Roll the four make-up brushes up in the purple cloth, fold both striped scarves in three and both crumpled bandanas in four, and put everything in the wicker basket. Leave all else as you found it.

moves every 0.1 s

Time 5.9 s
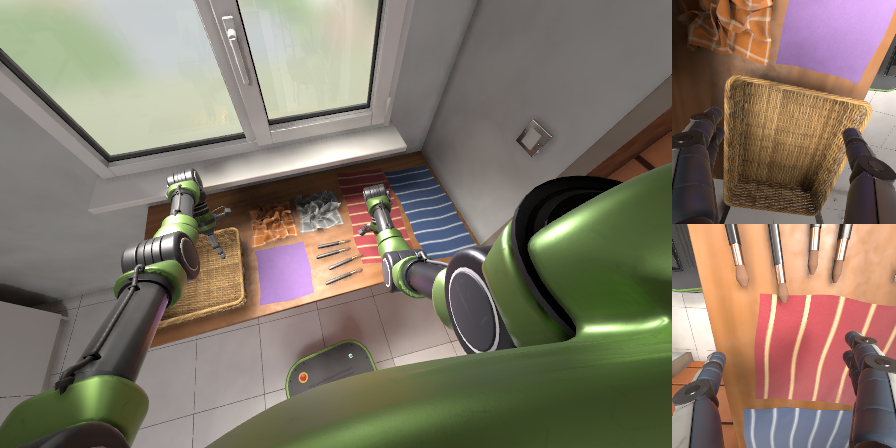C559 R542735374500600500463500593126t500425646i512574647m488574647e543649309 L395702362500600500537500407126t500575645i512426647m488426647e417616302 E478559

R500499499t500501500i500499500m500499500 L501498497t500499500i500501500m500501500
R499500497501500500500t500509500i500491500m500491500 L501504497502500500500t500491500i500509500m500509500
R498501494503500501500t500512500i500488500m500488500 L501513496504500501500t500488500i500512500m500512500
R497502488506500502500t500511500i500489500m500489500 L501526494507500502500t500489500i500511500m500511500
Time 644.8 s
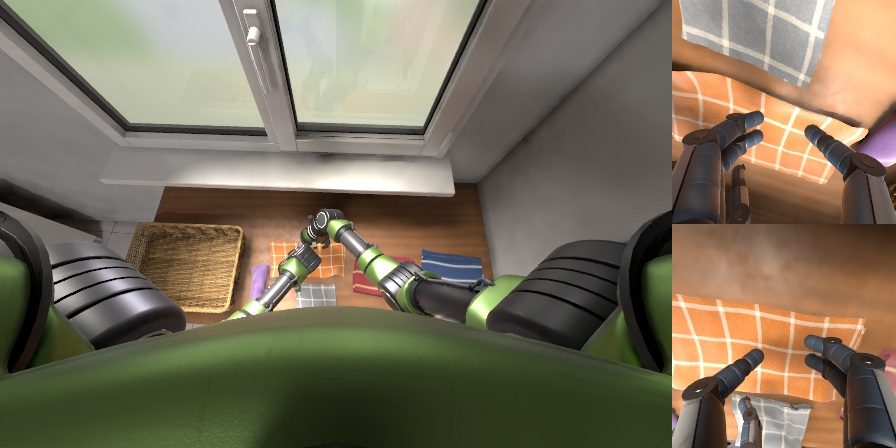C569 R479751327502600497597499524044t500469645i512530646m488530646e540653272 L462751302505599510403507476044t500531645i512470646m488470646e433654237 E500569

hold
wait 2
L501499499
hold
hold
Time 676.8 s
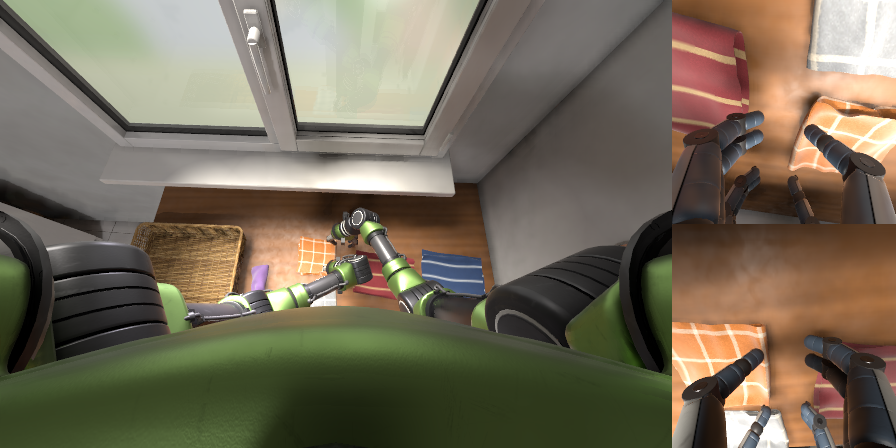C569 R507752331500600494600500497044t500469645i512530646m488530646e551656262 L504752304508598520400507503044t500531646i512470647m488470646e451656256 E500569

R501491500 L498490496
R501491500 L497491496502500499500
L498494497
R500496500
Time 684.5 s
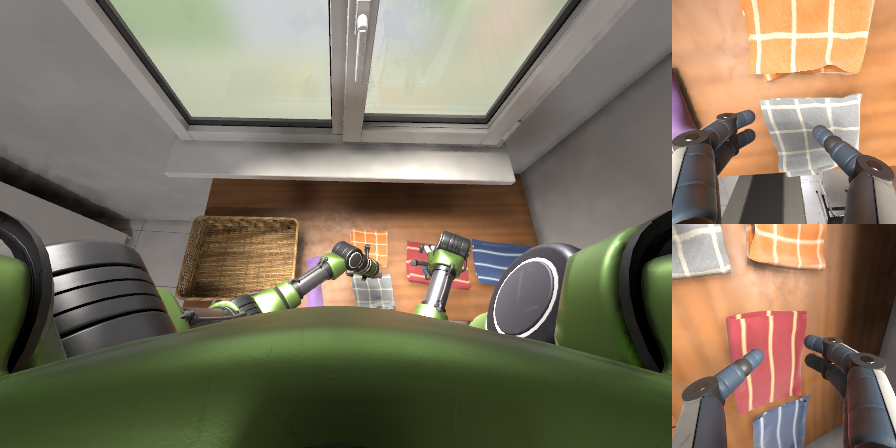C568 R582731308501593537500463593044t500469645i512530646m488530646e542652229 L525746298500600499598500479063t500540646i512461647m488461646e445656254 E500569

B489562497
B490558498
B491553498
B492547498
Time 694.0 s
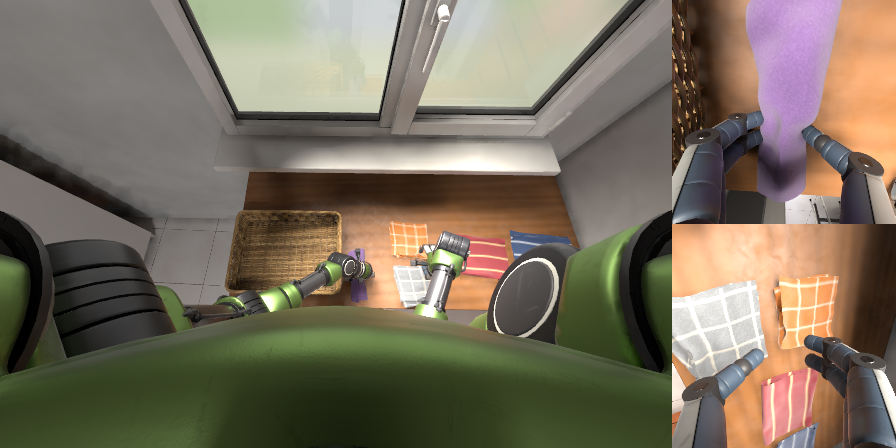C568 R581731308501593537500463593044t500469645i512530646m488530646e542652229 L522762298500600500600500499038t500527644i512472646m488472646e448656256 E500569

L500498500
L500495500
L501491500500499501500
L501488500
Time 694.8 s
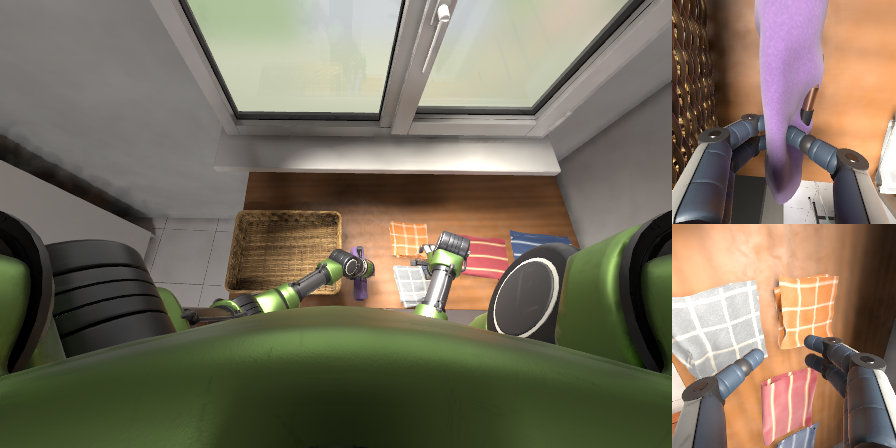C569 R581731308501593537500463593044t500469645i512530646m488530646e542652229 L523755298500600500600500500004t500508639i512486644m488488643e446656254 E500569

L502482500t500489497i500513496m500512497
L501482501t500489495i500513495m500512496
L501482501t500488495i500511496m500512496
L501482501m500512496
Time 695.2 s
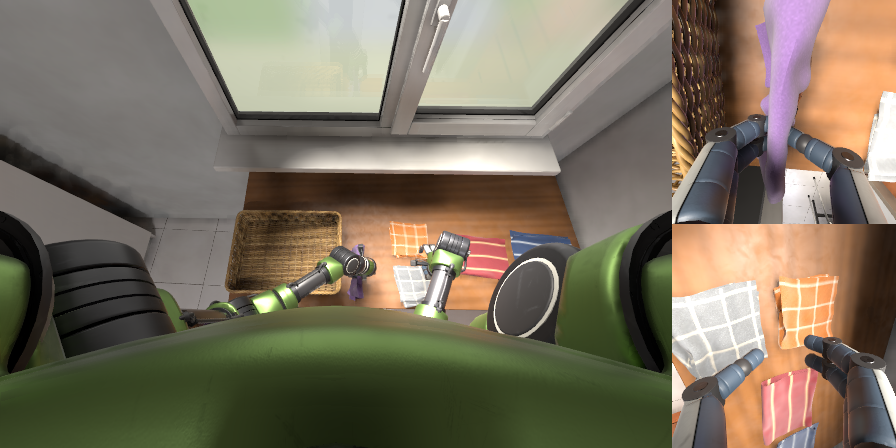C568 R581731308501593537500463593044t500469645i512530646m488530646e542652229 L524749299500600500600500500000t500505639i512492643m488491643e444656253 E500569

L502482501i500511496
L501482502t500487494m500513495
L501482502i500512495
L501483502m500514494
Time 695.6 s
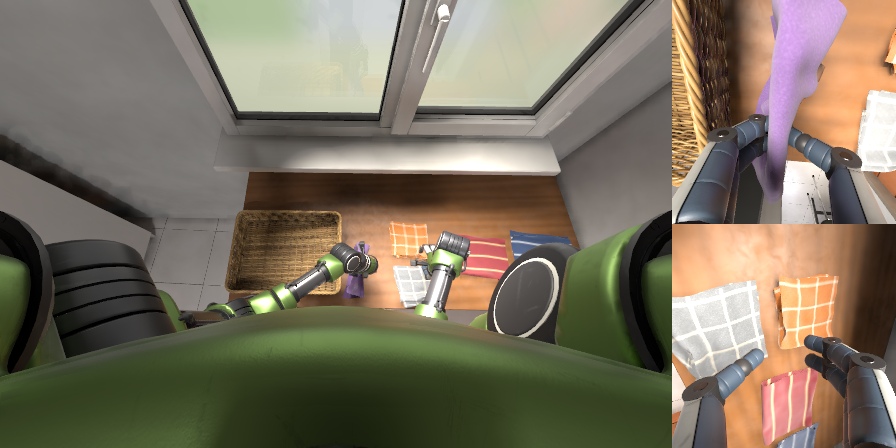C569 R581731308501593537500463593044t500469645i512530646m488530646e542652229 L525743300500600500600500500000t500504640i512492643m488491644e442656252 E500569

L501483502t500486493i500513495
L500484502
L500487502
L500490501i500513494
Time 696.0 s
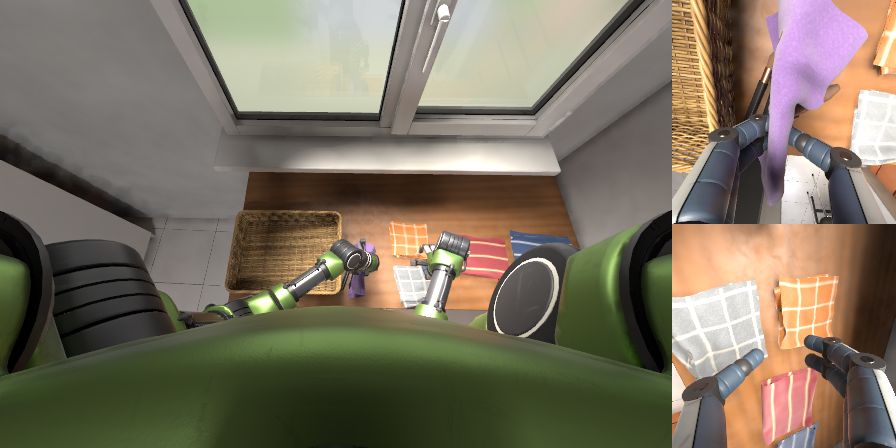C568 R581731308501593537500463593044t500469645i512530646m488530646e542652229 L525738300500600500600500500000t500504640i512493644m488491644e441656251 E500569

Lm500515494
hold
hold
Lt500485492
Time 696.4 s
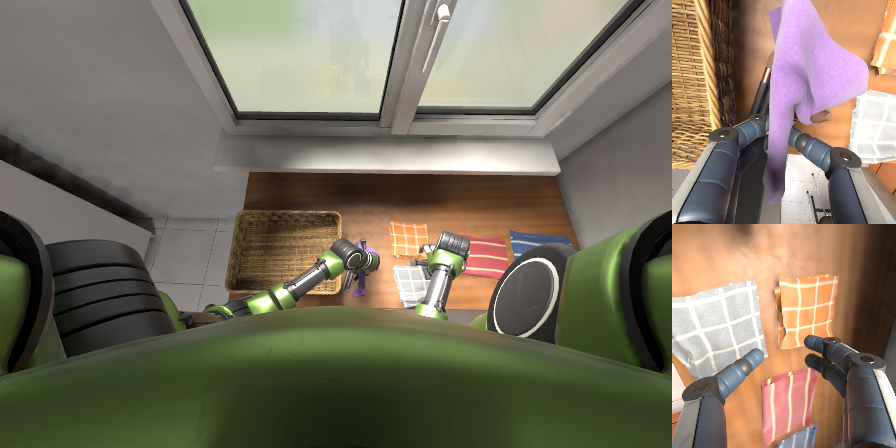C569 R581731308501593537500463593044t500469645i512530646m488530646e542652229 L525737300500600500600500500000t500505641i512493644m488491644e441656251 E500569

hold
hold
Li500514494
hold
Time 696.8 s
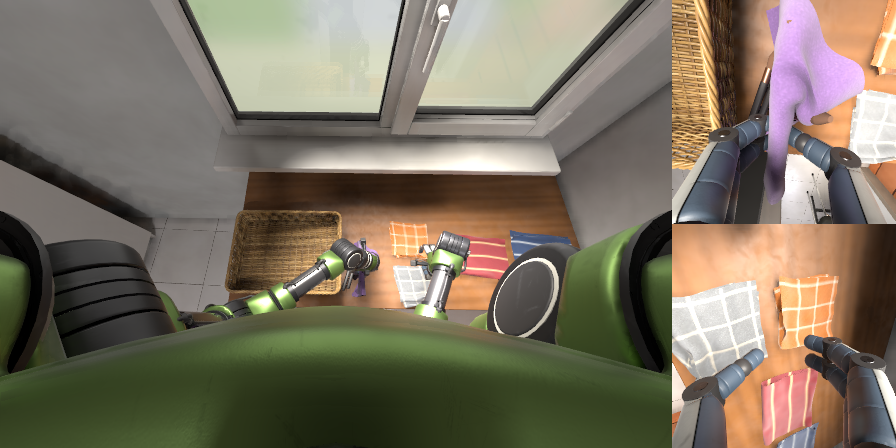C569 R581731308501593537500463593044t500469645i512530646m488530646e542652229 L525737301500600500600500500000t500504641i512493644m488491644e441656251 E500569

hold
hold
hold
hold
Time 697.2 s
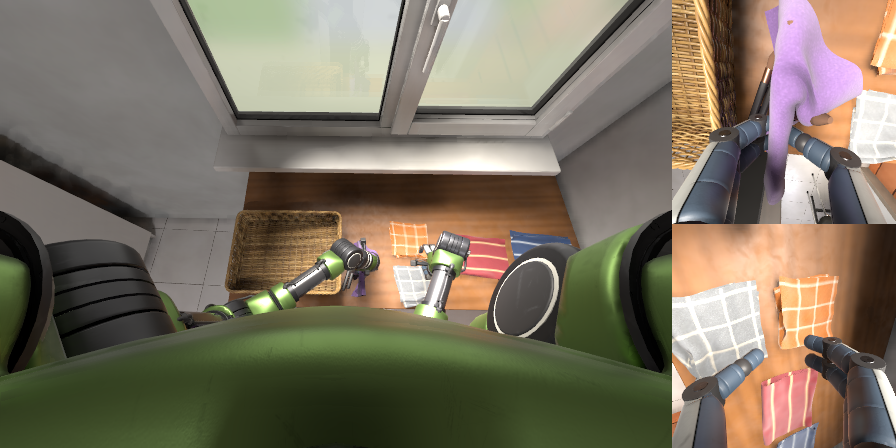C569 R581731308501593537500463593044t500469645i512530646m488530646e542652229 L525737301500600500600500500000t500504641i512493644m488491644e441656251 E500569

hold
hold
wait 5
L500499500
L500500502
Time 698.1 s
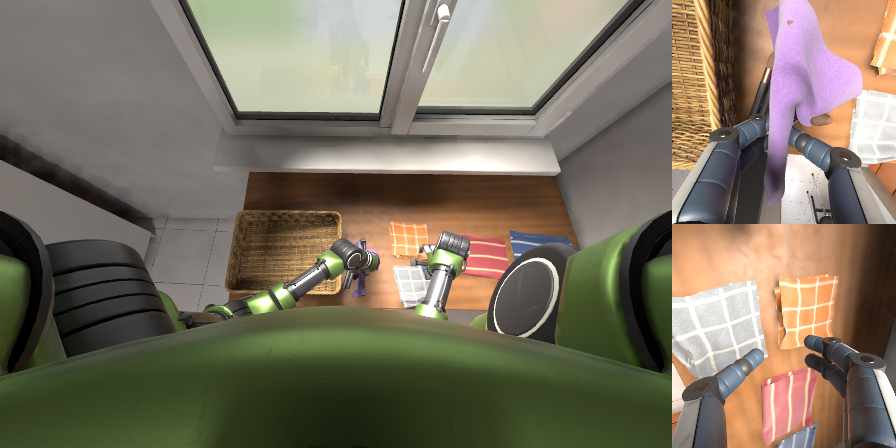C569 R581731308501593537500463593044t500469645i512530646m488530646e542652229 L525737301500600500600500500000t500504641i512493644m488491644e441656251 E500569

L501502504
L502504506
L503505509
L504507511
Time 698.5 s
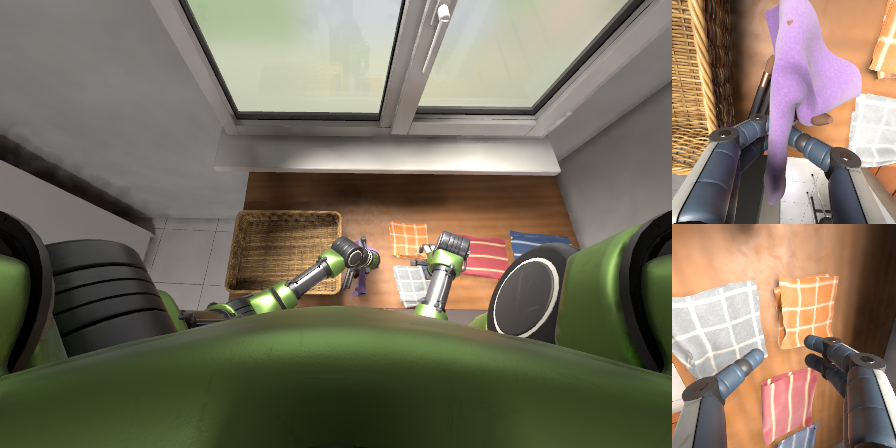C568 R581731308501593537500463593044t500469645i512530646m488530646e542652229 L525738302499600500600501500000t500504641i512493644m488491644e443656252 E500569

L504508511
L504509512
L504509512
L503510512501500500500
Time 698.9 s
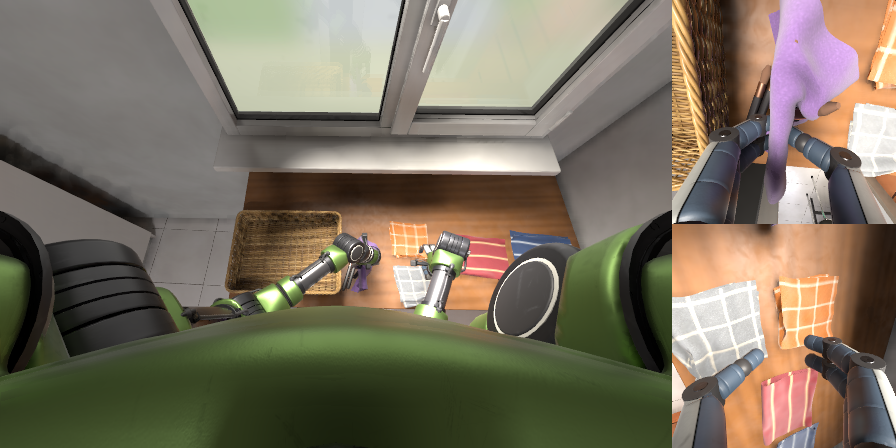C569 R581731308501593537500463593044t500469645i512530646m488530646e542652229 L527741306499600500600501500000t500504641i512493644m488491644e447656255 E500569

L504510512
L503510511
L503510511
L502511510
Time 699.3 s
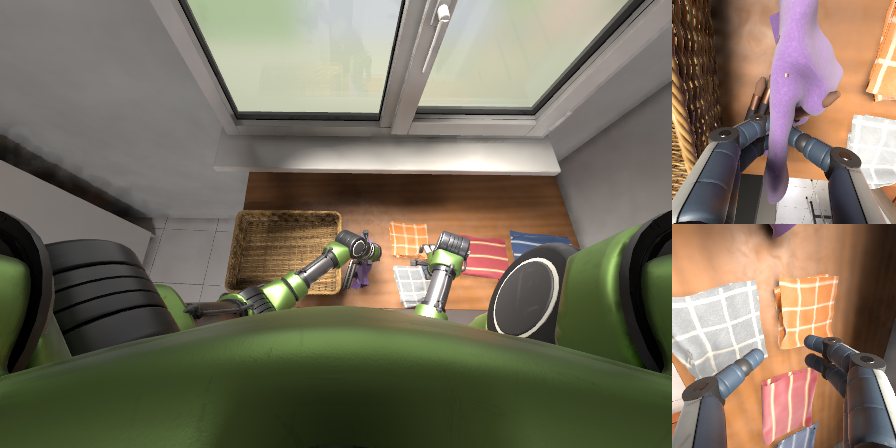C569 R581731308501593537500463593044t500469645i512530646m488530646e542652229 L528744311499600500600501500000t500504641i512493644m488491644e451656259 E500569

L503511510
L503511510
L503511509
L502511509
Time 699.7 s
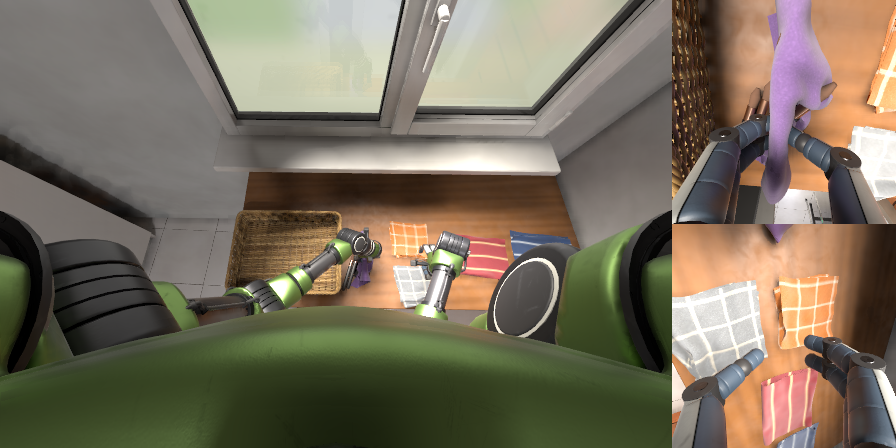C569 R581731308501593537500463593044t500469645i512530646m488530646e542652229 L529749314499600500600501500000t500504641i512493644m488491644e454655262 E500569

L502511508
L502509507
L501507504
hold
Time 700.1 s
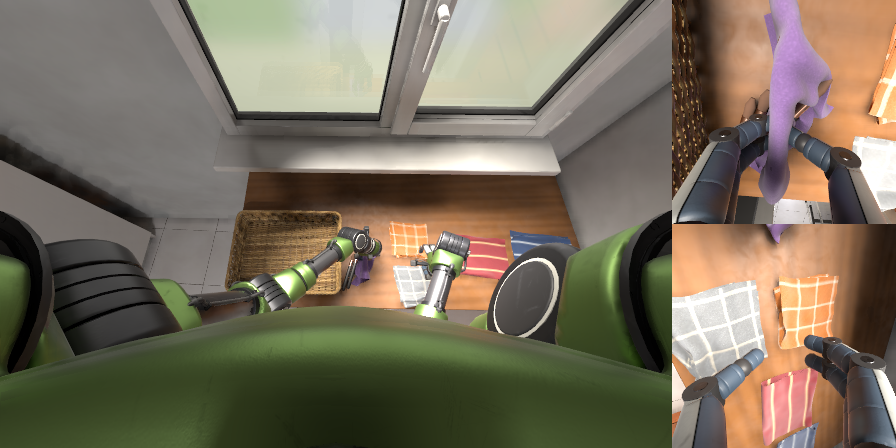C569 R581731308501593537500463593044t500469645i512530646m488530646e542652229 L530753317499600500600501500000t500504641i512493644m488491644e458655266 E500569

hold
hold
L499500499
hold
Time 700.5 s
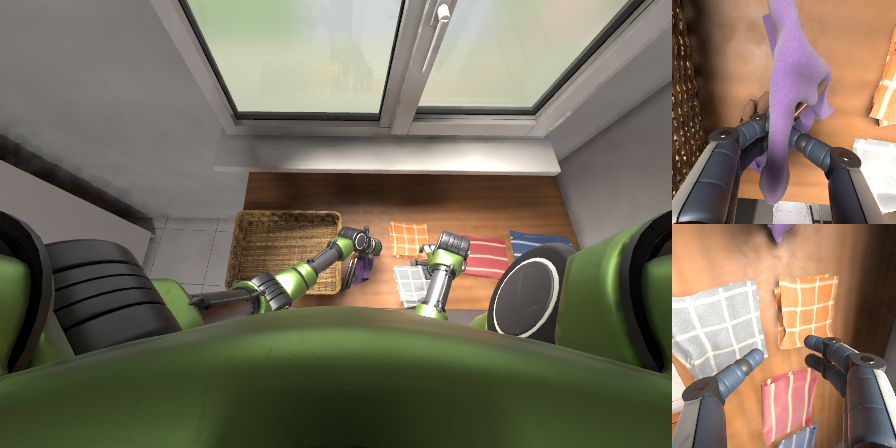C569 R581731308501593537500463593044t500469645i512530646m488530646e542652229 L530753318499600501600501500000t500504641i512493644m488491644e458655266 E500569

hold
hold
hold
hold
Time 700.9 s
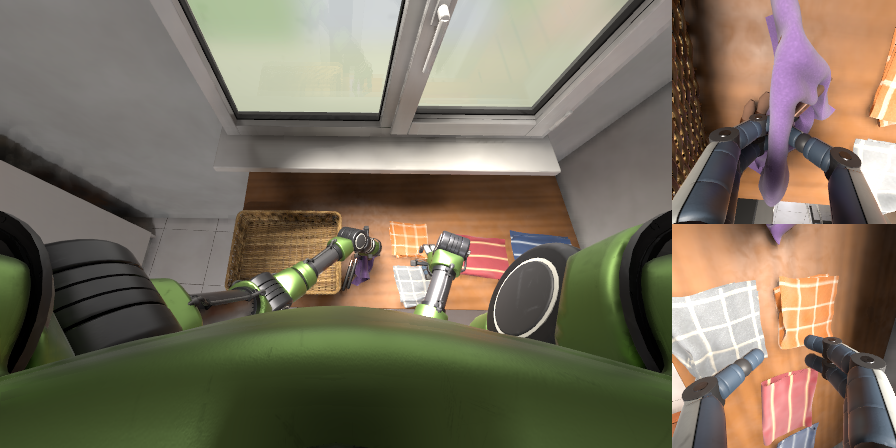C569 R581731308501593537500463593044t500469645i512530646m488530646e542652229 L530753318499600501600501500000t500504641i512493644m488492644e458655266 E500569

hold
Lm500515493
L500499500
L501499502
L502499505
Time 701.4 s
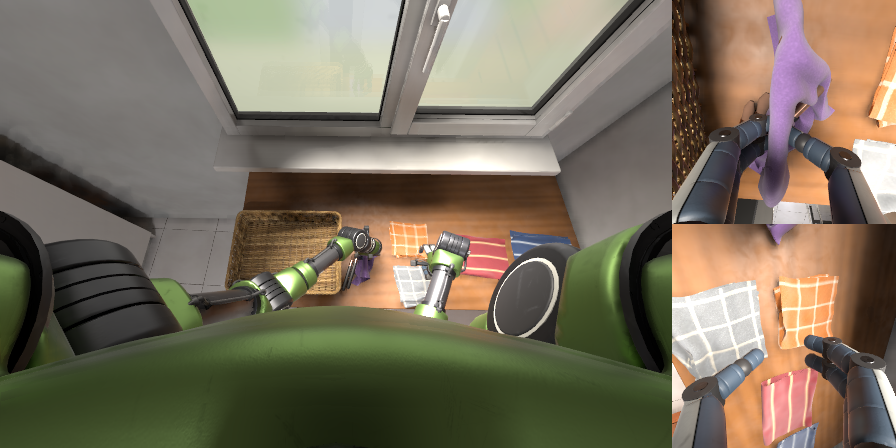C569 R581731308501593537500463593044t500469645i512530646m488530646e542652229 L530753318499600500600501500000t500504641i512493644m488492644e458654266 E500569

L503499508
L505499512
L506499514
L506499516
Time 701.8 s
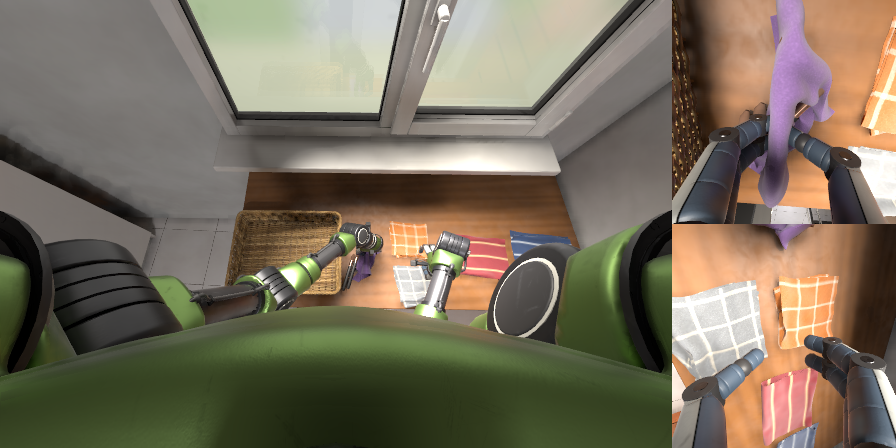C569 R581731308501593537500463593044t500469645i512530646m488530646e542652229 L532753322499600500600501500000t500504641i512493644m488492644e461653269 E500569

L506499517
L505499517
L505498516
L504498516
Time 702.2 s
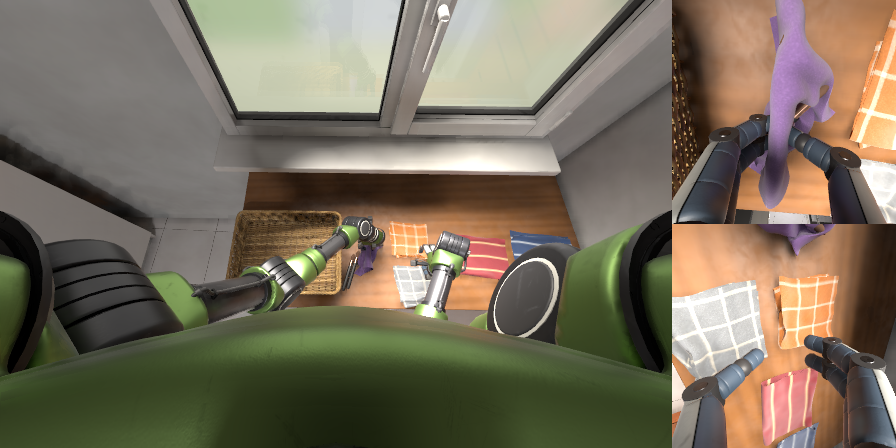C569 R581731308501593537500463593044t500469645i512530646m488530646e542652229 L534753328499600500600501500000t500504641i512493644m488492644e465651275 E500569

L504498517
L503498517
L503498516
L502498515
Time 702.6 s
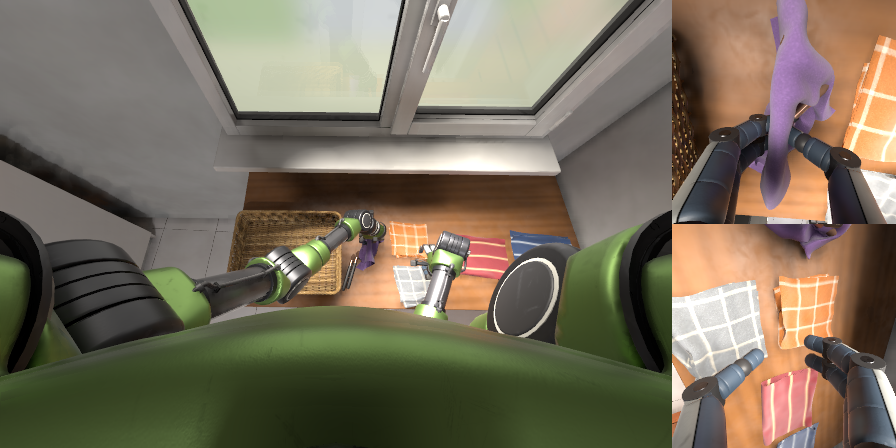C569 R581731308501593537500463593044t500469645i512530646m488530646e542652229 L535753334499600500600501500000t500504640i512493644m488492644e469649280 E500569

L502498512
L501498509
hold
hold
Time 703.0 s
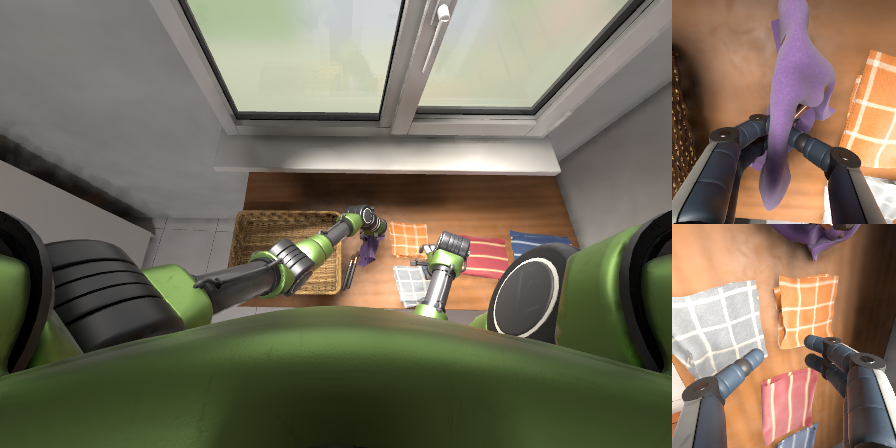C569 R581731308501593537500463593044t500469645i512530646m488530646e542652228 L536752337499600500600501500000t500504640i512493644m488492644e472647284 E500569

hold
hold
L499500499
R498499499 L498500499 B500499500
R495499498 L495500498 B501496500
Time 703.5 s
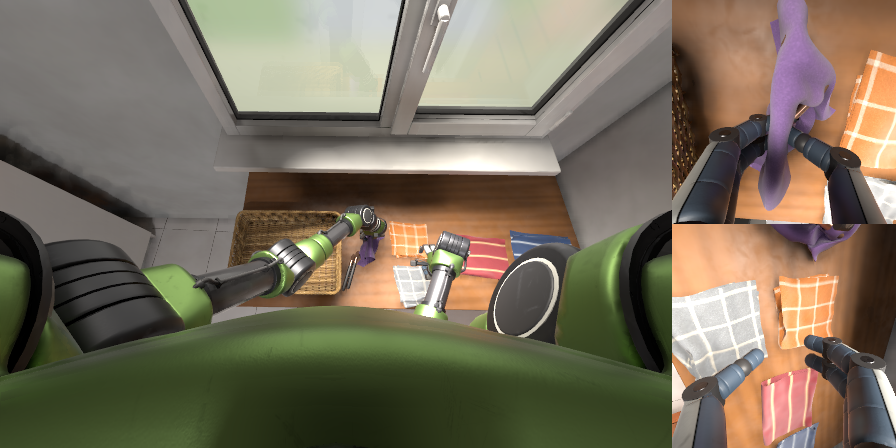C569 R581731308501593537500463593044t500469645i512530646m488530646e542652228 L536752337499600501600501500000t500504640i512493644m488492644e472647284 E500569

R492499497 L492499497 B502493500
R491500496 L490499496 B503491500
R491500496 L491499497 B503492500
R492500497 L492499497 B502494500
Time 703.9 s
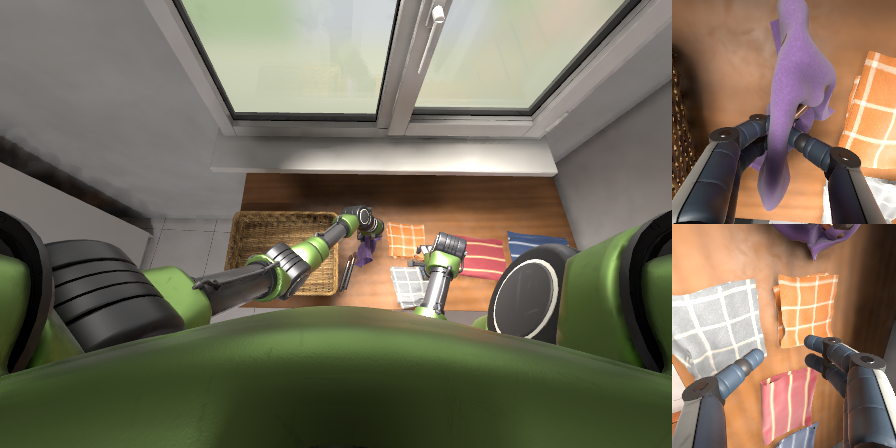C569 R579731307501593537500463593044t500469645i512530646m488530646e543652227 L534752337500600500600500500000t500504640i512493644m488492644e469649282 E500569

hold
hold
hold
hold
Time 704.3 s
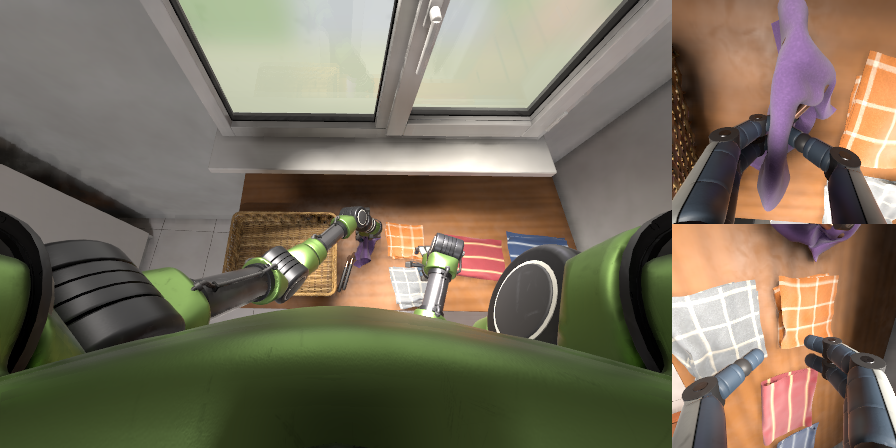C569 R577731306501593537500463593044t500469645i512530646m488530646e543652225 L532752336499600501600501500000t500504640i512493644m488492644e467649280 E500569

hold
hold
hold
R501502503499500500500t500493500i500506500m500506500
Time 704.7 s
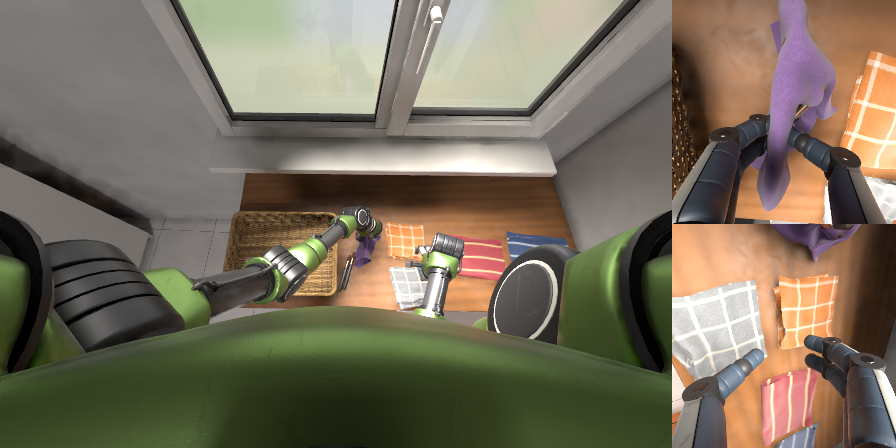C569 R577731307501593537500463593044t500469645i512530646m488530646e543652225 L532752336499600500600501500000t500504640i512493644m488492644e468649280 E500569

R502505508497500500500t500490500i500510500m500509500
R505511516495500500500
R507516522493500500500
R510519526492500501500
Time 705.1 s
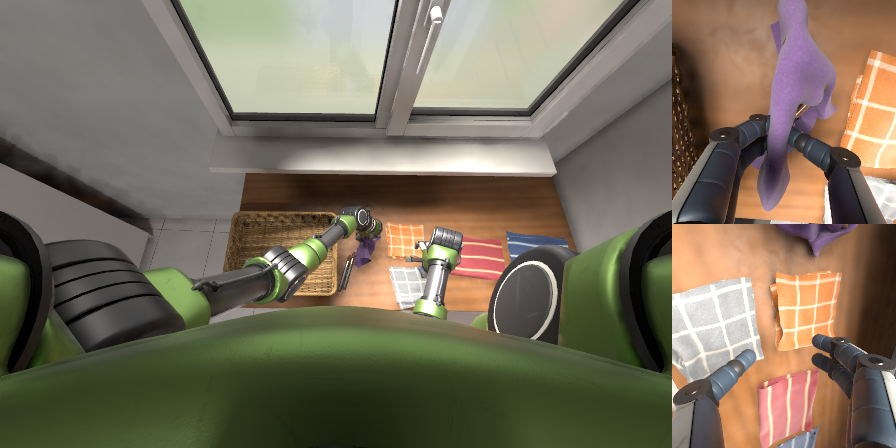C568 R579734311501595532500468595062t500460645i512539646m488538646e547654233 L532752336499600501600501500000t500504640i512493644m488492644e468649281 E500569

R510521529492500501500
R510522530491500501500
R509523530491500500500
R508523531491500500500
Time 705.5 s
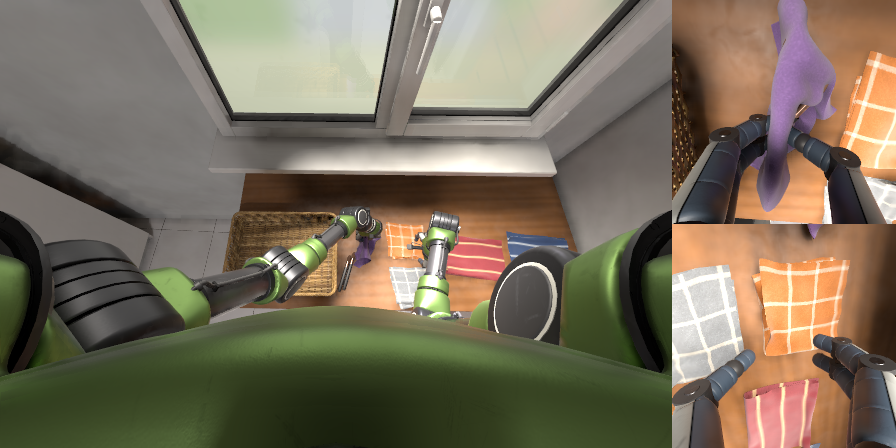C569 R582742321500597522501478597063t500459645i512540646m488539646e553656249 L532752336499600501600501500000t500504640i512493644m488492644e467649280 E500569

R508523532491500500500
R508523533491500500500
R508524532491500500500
R506525526491500500500
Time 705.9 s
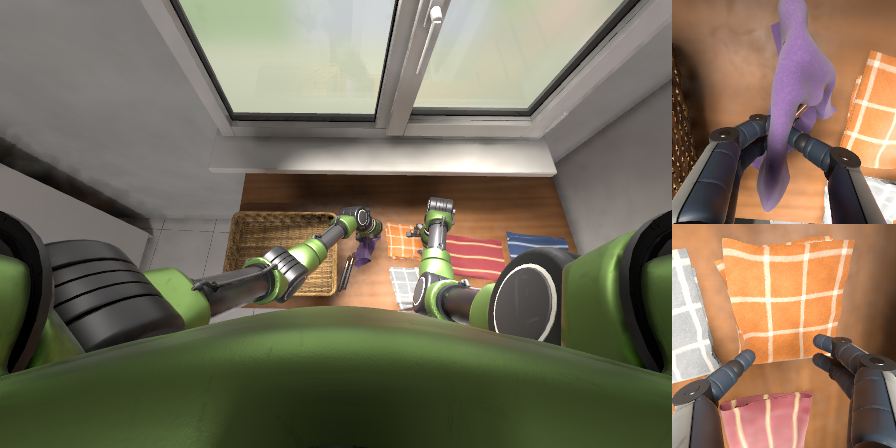C569 R586751332500599512501488599063t500459645i512540646m488539646e561655270 L532752336499600501600501500000t500504640i512493644m488492644e467649280 E500569

R503524519491500500500
R500522510493500500500
R499517504495500500500
R499510500
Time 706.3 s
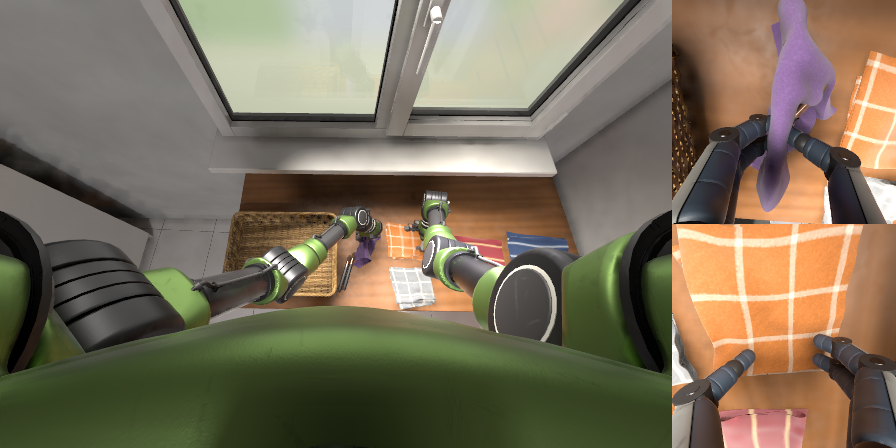C569 R586759337500600503501497600063t500459645i512540646m488539646e566648289 L532752335499600500600501500000t500504640i512493644m488492644e467649279 E500569

hold
R499500498
hold
hold
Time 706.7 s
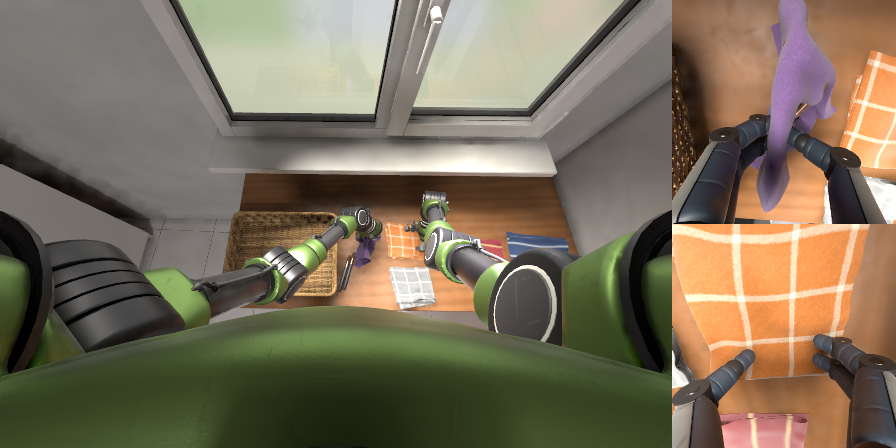C569 R587761337500600502501498600063t500459645i512540646m488539646e567647292 L532752336499600501600501500000t500504640i512493644m488492644e467649280 E500569

hold
hold
R498498499
hold
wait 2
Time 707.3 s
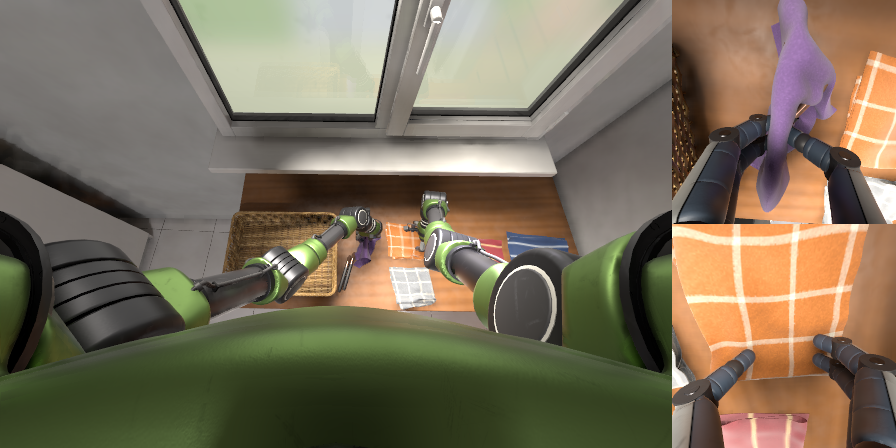C569 R586760337500600502501498600063t500459645i512540646m488539646e567647291 L532752336499600501600501500000t500504640i512493644m488492644e467649280 E500569

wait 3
R499500499
hold
R499500499
hold
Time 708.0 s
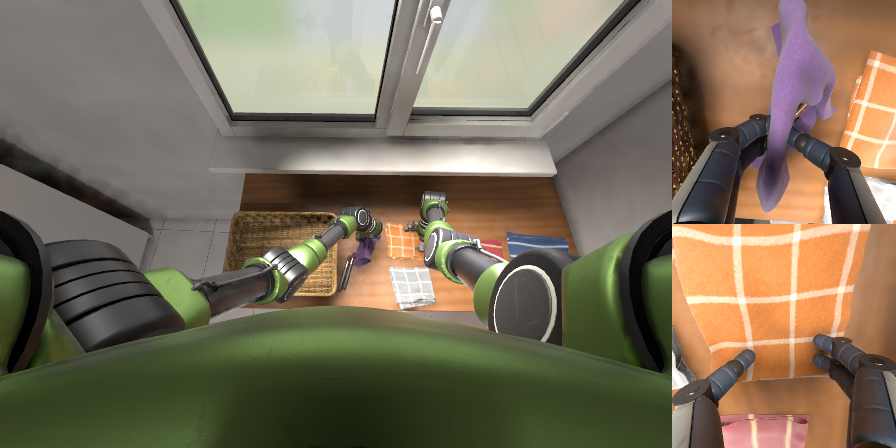C569 R586761337500600502501498600063t500459645i512540646m488539646e567647292 L532752336499600500600501500000t500504640i512493644m488492644e467649280 E500569

R499500499
hold
hold
hold
R500499499
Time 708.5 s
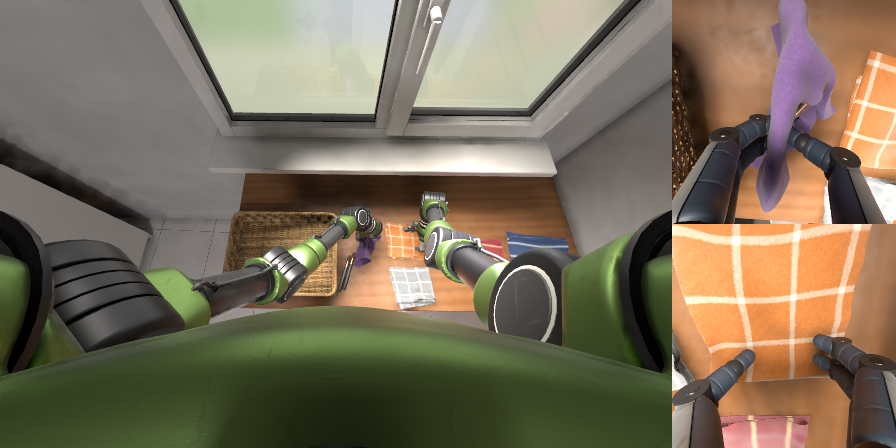C569 R586761337500600502501498600063t500459645i512540646m488539646e567647292 L532752336499600500600501500000t500504640i512493644m488492644e467649280 E500569

hold
hold
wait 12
R499499499
hold
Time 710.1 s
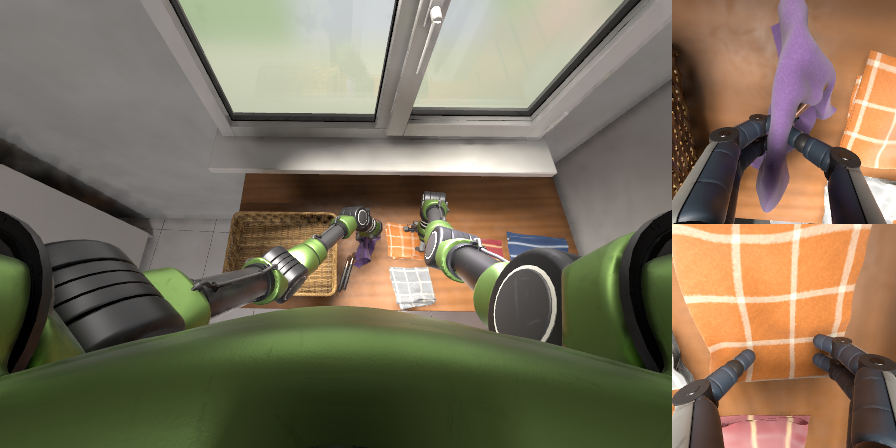C569 R586761337500600502501498600063t500459645i512540646m488539646e567646293 L532752336499600500600501500000t500504640i512493644m488492644e467649280 E500569

R499500499
hold
R499501499
hold
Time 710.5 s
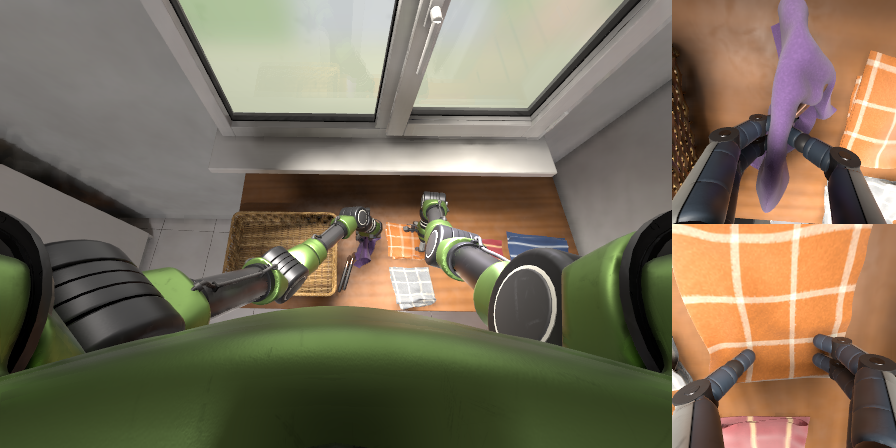C569 R586762337500600502501498600063t500459645i512540646m488539646e567646293 L532752336499600500600501500000t500504640i512493644m488492644e467649280 E500569

R499501499
hold
R499500499
hold
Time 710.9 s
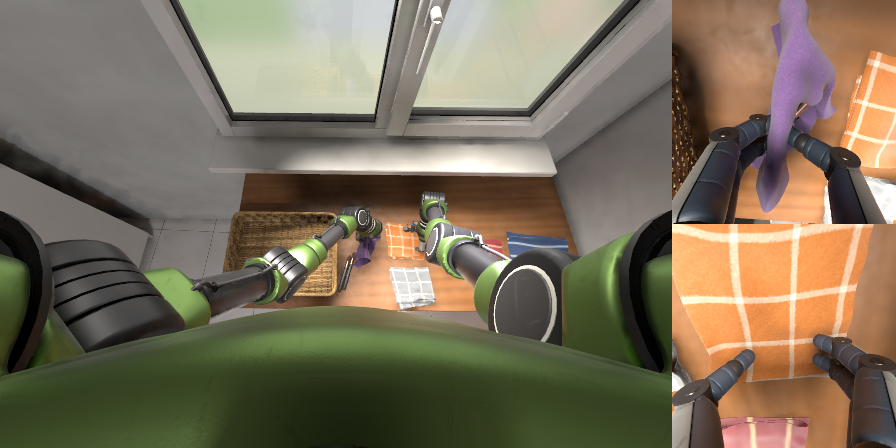C569 R586762337500600502501498600063t500459645i512540646m488539646e568645295 L532752336499600501600501500000t500504640i512493644m488492644e467649280 E500569

Rm500501500
Rt500500501
Ri500500501
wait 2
Rt500501500
hold
R501501498
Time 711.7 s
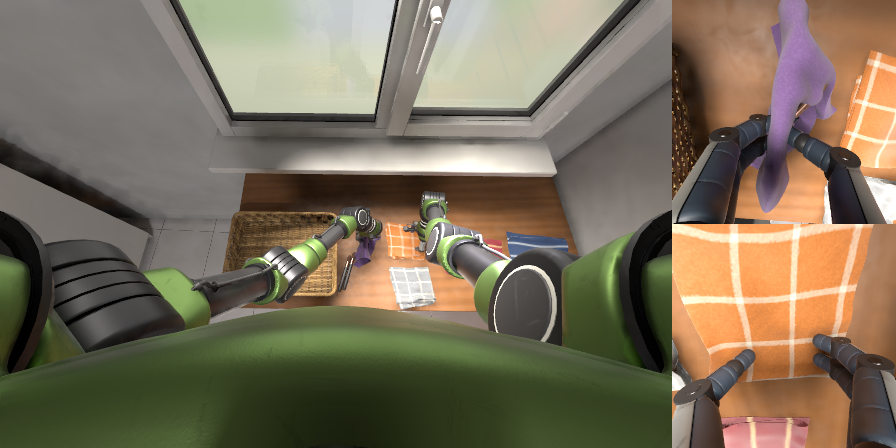C569 R586762337500600502501498600063t500459646i512539647m488539646e568645295 L532752336499600501600501500000t500504640i512493644m488492644e467649280 E500569

R502501498
R506501499
R509501499
R512501498
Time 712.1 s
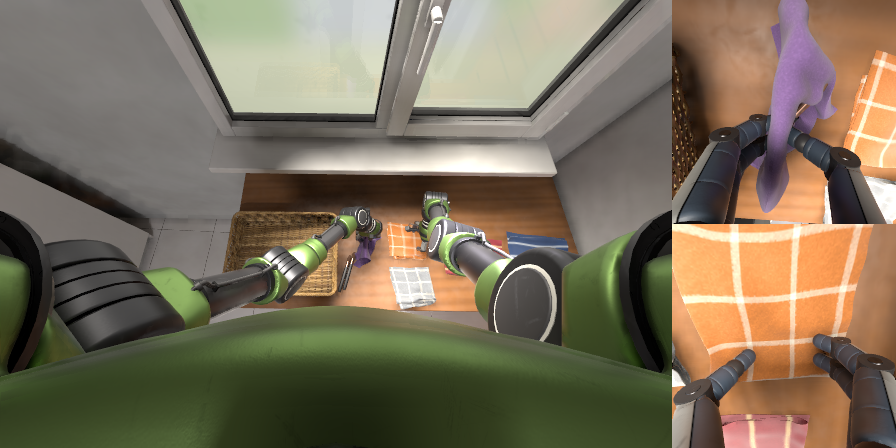C569 R589762337500600502501498600063t500460646i512539647m488539646e569644296 L532752336499600501600501500000t500504640i512493644m488492644e468649280 E500569

R512501498i500500499
R513501498
R513501498
R513501498t500499500
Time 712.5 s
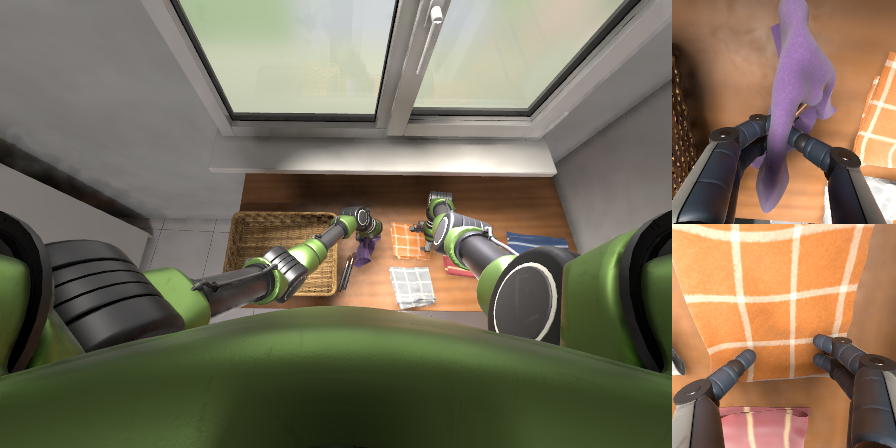C569 R593762337500600501501499600062t500460645i512539646m488540646e572642299 L532752336499600501600501500000t500504640i512493644m488492644e468649280 E500569

R513500498
R513500497e513485517
R512499497e512486515
R509499497i500500501e510488513
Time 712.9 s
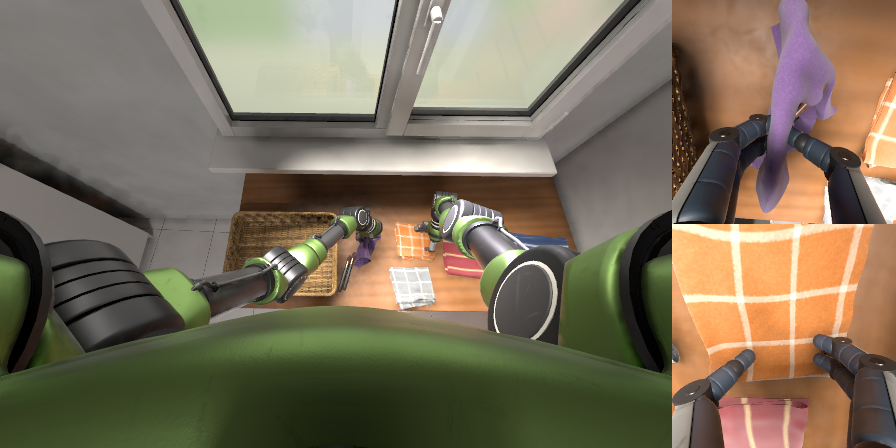C569 R597762337500600502501498600063t500459645i512540646m488540646e577637305 L532752336499600500600501500000t500504640i512493644m488492644e468649280 E500569

R507499497e507492508
Rm500500501e504495504
Re502498501
Re500500499
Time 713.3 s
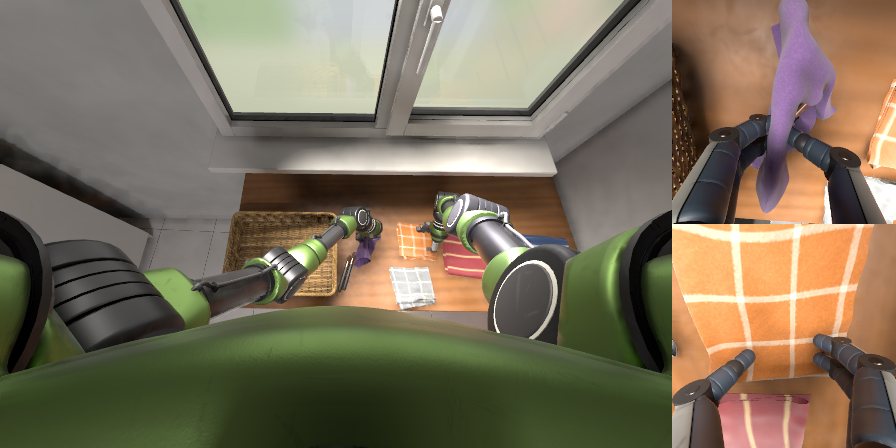C569 R599762337500600502501498600063t500459645i512540647m488540647e579635307 L532752336499600501600501500000t500504640i512493644m488492644e467649280 E500569

Re499500499
Re499500499
Re499500499
Re499501498
Re499501498
Re499501498
Rm500500499e499500498
Rt500501500i500499499m500499499e499500498
R500499499501500500500t500509501i500491500m500491500e493512485
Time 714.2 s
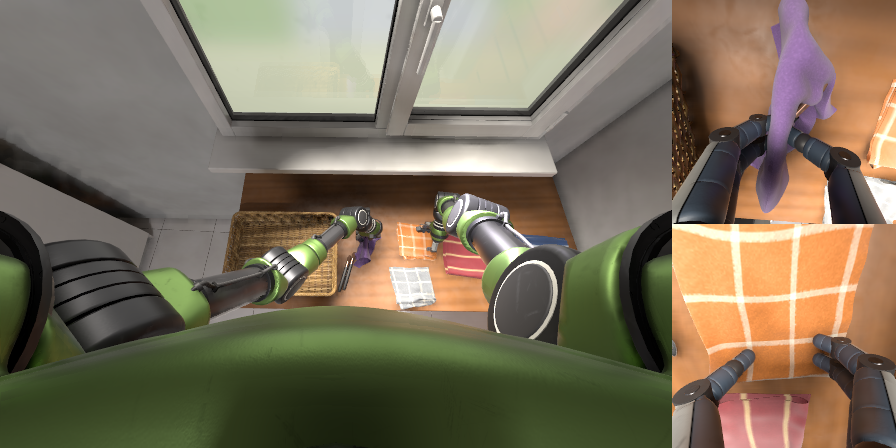C569 R599762337500600502501498600062t500459645i512539646m488539646e579635307 L532752336499600500600501500000t500504640i512493644m488492644e467649280 E500569

R500495500t500512500i500488500m500488500e484527462
R499486498503500500500t500512500i500488500m500488500e475540441
R496477494505500500500t500505500i500497500m500497500e471540433
R492470491507500500500t500508498i500493499m500493499
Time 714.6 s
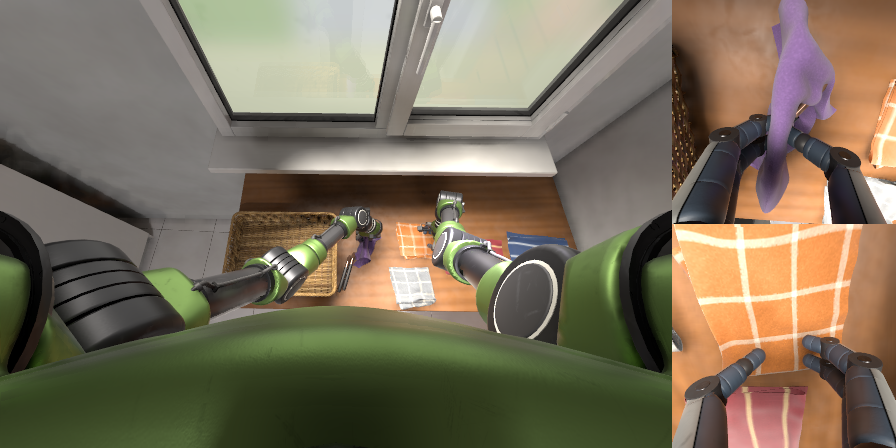C569 R598757336500600505501495600040t500471646i512528647m488528647e572646291 L532752335499600500600501500000t500504640i512493644m488492644e467649279 E500569

R487469488508500499500t500516495i500487497m500487497
R480471485509500499500t500502500i500498500m500499500
R473473483509499500500t500506499i500495499m500495499
R469475481509499500500t500495503i500503502m500503502
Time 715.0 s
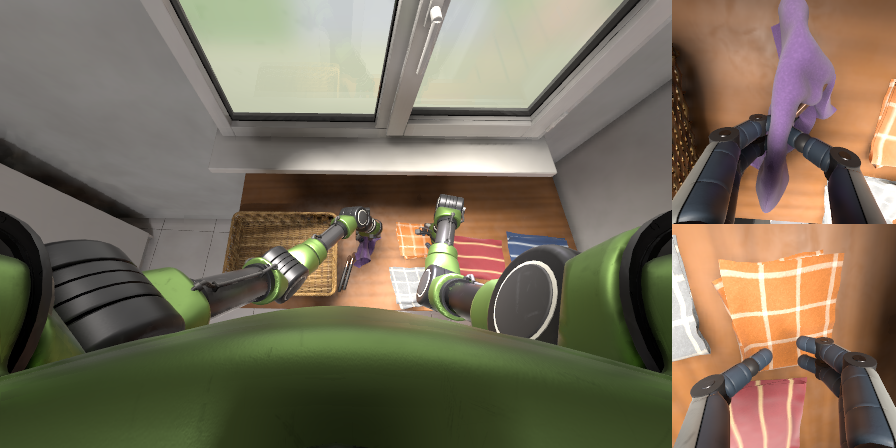C569 R592748332500599515500485599025t500480644i512521646m488521645e562654271 L532752336499600500600501500000t500504640i512493644m488492644e467649280 E500569

R467478481508500500500i500501501m500501501
R467480481507500500500
R466482481507500500500
R467484482506500500500
